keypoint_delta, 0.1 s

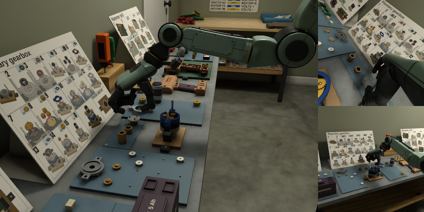R -81 403 828, 0 100 0, -98 0 -22, 29, tips 22 23 129, 22 89 130, 8 52 90, -13 48 80. Camera 437, 0 42 91, 100 0 0

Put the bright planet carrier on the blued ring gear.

R500512499504500501495500499t500500500i500500500m500500500r500500500
